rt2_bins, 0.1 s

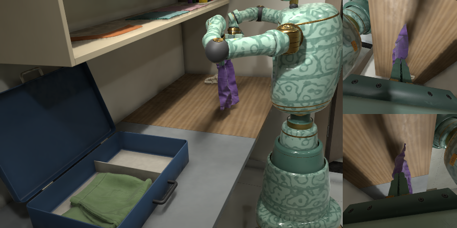R 381 -97 289, 2 33 -94, -100 3 -1, 2. L 373 115 314, 0 -36 -93, 100 1 0, 2. Base. Camera -104 1672 748, 41 -82 -39, -91 -41 -9

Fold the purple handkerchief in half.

0 126 128 131 123 130 129 255 127 127 125 127 126 128 255 128 128 128
